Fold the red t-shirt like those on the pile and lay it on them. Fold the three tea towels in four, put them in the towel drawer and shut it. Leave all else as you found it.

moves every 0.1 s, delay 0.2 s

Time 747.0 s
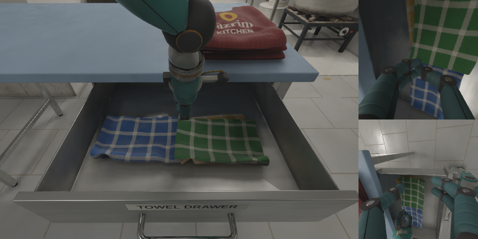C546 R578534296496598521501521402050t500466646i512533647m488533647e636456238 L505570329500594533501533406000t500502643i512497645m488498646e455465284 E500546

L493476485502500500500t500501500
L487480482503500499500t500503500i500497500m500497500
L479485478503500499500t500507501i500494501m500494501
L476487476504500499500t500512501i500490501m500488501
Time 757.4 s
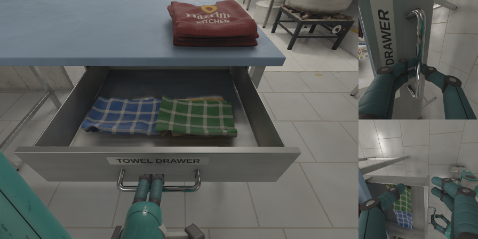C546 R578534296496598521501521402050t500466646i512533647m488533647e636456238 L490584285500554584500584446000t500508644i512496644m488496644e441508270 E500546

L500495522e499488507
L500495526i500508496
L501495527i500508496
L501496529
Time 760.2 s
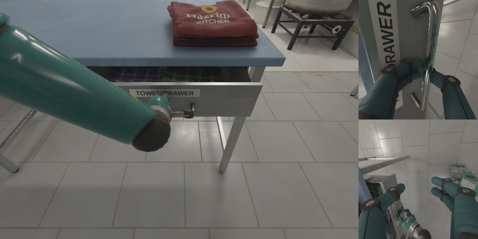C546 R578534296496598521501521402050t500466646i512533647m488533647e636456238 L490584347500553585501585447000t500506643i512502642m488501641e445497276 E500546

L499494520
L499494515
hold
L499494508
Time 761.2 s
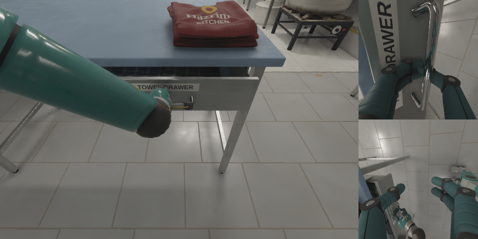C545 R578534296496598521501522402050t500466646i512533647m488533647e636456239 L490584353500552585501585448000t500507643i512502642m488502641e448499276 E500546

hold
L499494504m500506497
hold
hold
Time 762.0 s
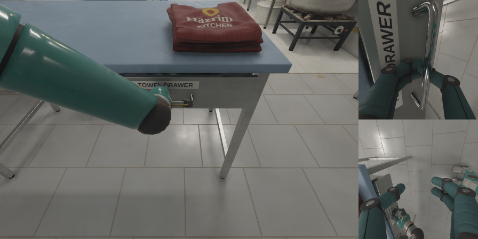C546 R578534296496598521501521402050t500466646i512533647m488533647e636456238 L490584355500552585501585448000t500506643i512501642m488501642e448499275 E500546

hold
L500496503501500500500
L500494506
L500493508
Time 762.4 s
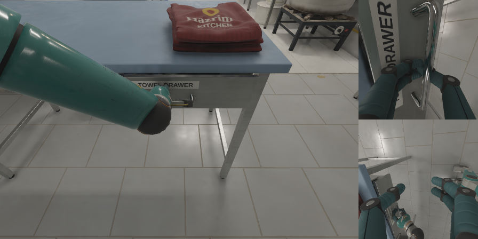C546 R578534296496598521501521402050t500466646i512533647m488533647e636456238 L490584355500552586501586448000t500506643i512501642m488501642e449499275 E500546

L500494510
L499494512
L499494512
L500495511m500506497
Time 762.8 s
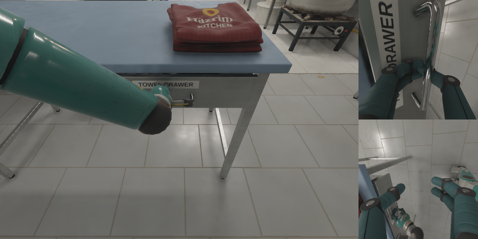C546 R578534296496598521501521402050t500466646i512533647m488533647e636456238 L490583357500551586501586449000t500506643i512502642m488502641e449500274 E500546

L500495511
L500495511
L500495510
L500495508
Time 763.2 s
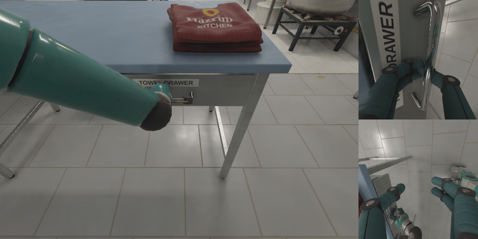C546 R578534296496598521501521402050t500466646i512533647m488533647e636456238 L490584359500550586501586450000t500506643i512502642m488502641e451501274 E500546

hold
hold
L500495507
L500495508
L500495508
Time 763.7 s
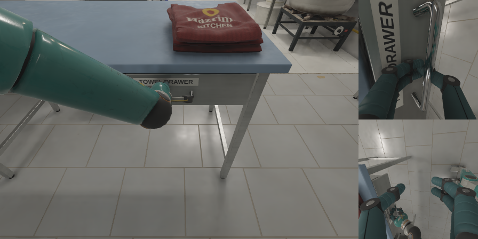C546 R578534296496598521501521402050t500466646i512533647m488533647e636456238 L490584360500550586501586450000t500506643i512502642m488502641e452501273 E500546

L500495508
hold
hold
L500495506
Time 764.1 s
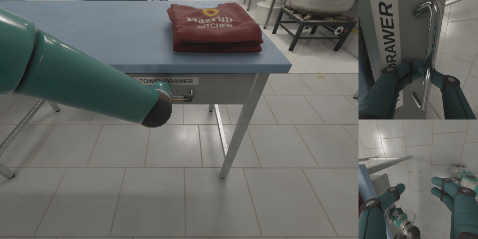C546 R578534296496598521501521402050t500466646i512533647m488533647e636456238 L490584361500550586501586450000t500506643i512502642m488502641e453502273 E500546

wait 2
L500495507
L500495508
L500495509
Li500507496
L500495510t500478488
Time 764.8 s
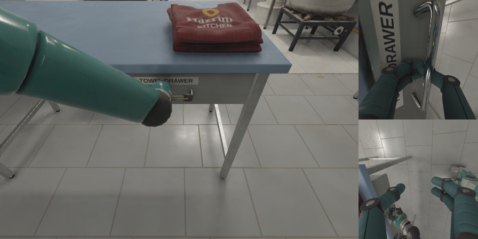C546 R578534296496598521501521402050t500466646i512533647m488533647e636456238 L490584362500550586501586450000t500506643i512502642m488502641e453502273 E500546

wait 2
L499495507t500479488
L499495504t500485492i500502498m500501499
L500495501t500502499i500487503m500487504
L500495498t500506501i500486504m500486505
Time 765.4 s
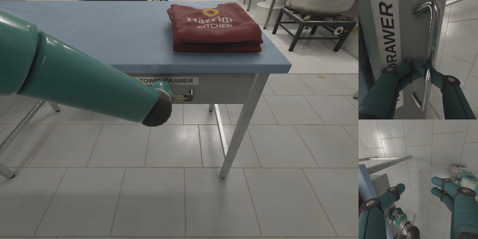C546 R578534296496598521501521402050t500466646i512533647m488533647e636456238 L490584362500550587501587450000t500507644i512503642m488502641e453502273 E500546

L500496496t500515502i500477505m500480505
L500498494t500520501i500476505m500470505
L500500495t500518500i500471504m500468504
L499501498t500509499i500471502m500470502
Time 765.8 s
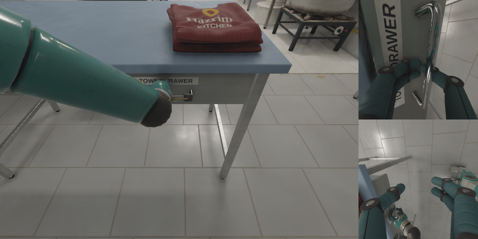C546 R578534296496598521501521402050t500466646i512533647m488533647e636456238 L490582361500550587501587450003t500516645i512495643m488496643e451501273 E500546

L499500501t500499500i500474502m500474502
L499499502i500477502m500478502e501495503
L499498503m500480502
L499498503
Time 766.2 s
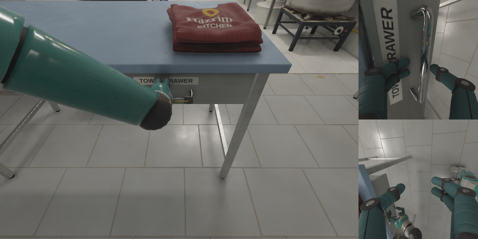C546 R578534296496598521501521402050t500466646i512533647m488533647e636456238 L490583358500551586501586449038t500531645i512475644m488475644e449500274 E500546

L498498503t500499500m500485503
L498498503i500486503
L498498503m500488503
L498499503i500489503m500489503
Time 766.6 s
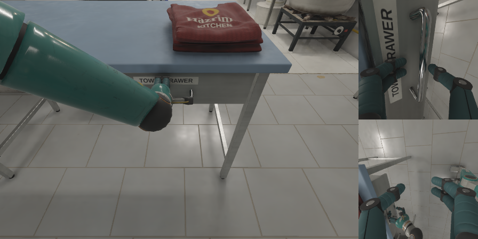C546 R578534296496598521501521402050t500466646i512533647m488533647e636456238 L490583357500551586501586449041t500527646i512469645m488469645e449499275 E500546

Li500490503m500490503
Li500491503m500491503
Li500492503m500492503
Li500492502m500492502
L498500503i500493502m500493502
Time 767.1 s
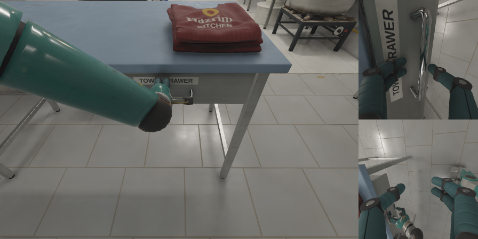C545 R578534296496598521501521402050t500466646i512533647m488533647e636456239 L490582357500551586501586449040t500527646i512471648m488471648e449499275 E500546

R500500501 L498498499i500493501m500493501
L498495493t500501500i500493501m500493501
L499494489m500494501
L501496486i500498500m500498500
L501495485i500505499m500505499
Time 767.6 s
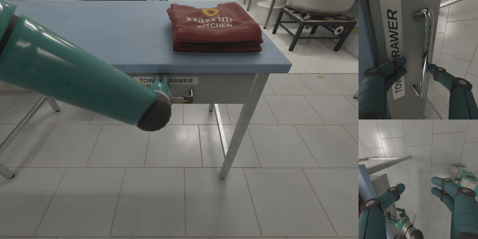C546 R578534296496598521501521402050t500466646i512533647m488533647e636456238 L489580356500550586501586450043t500527646i512468648m488468648e447497276 E500546

L500493486t500501500i500507498m500506498
L500492488m500505498
L499492487t500503500i500501499m500501499e494490504
L491489483499500500500e485484506
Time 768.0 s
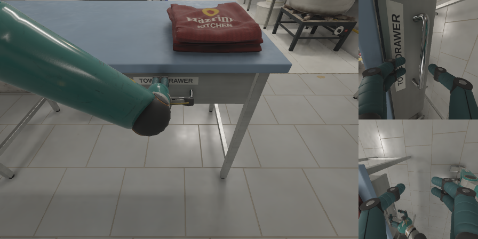C546 R578534296496598521501521402050t500466646i512533647m488533647e636456238 L489577349500551586501586449041t500528646i512470647m488470647e442493278 E500546

L483485480497500499500t500504500i500497500m500497500e475480506
L480484478496501499500i500497500m500497500e471479505
L480482478497501499500t500503500i500496500m500496500e472479503
L479484477497501499500t500503500e473481501
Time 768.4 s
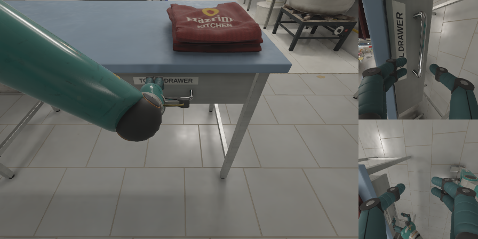C546 R578534296496598521501521402050t500466646i512533647m488533647e636456238 L486573342500553585501585447044t500531646i512470647m488470647e436488280 E500546

L480483478497500499500t500504500i500496500m500496500e473481500
L480484478497500499500t500504500i500496500m500496500e475482498
L480484478497501499500t500504500e475482497
L480482478497501499500t500504500i500496500m500496500e475480495
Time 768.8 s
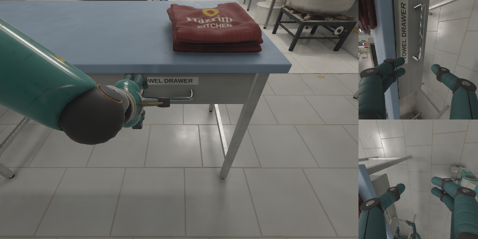C546 R578534296496598521501521402050t500466646i512533647m488533647e636456238 L477566332503557582502582443052t500535646i512466647m488466647e424479281 E500546

L480484477497500499500t500504500i500496500m500496500e475482494
L480483479497500499500t500504500i500496500m500496500e476482493
L480485477496501499500t500503500i500496500m500496500e475482491
L480484478497501499500t500504500i500496500m500496500e475482490
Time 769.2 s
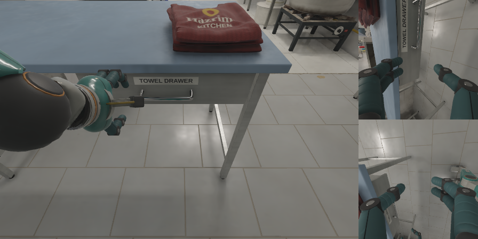C546 R578534296496598521501521402050t500466646i512533647m488533647e636456238 L468559322504561579503579439061t500540646i512462647m488462647e413471279 E500546

L480483478497500499500t500504500i500496500m500496500e476482488
L480484477497500499500t500504500i500496500m500496500e476482486
L480483478497501499500t500504500i500496500m500496500e475481484
L480484478497501499500t500504500i500496500m500496500e475482483
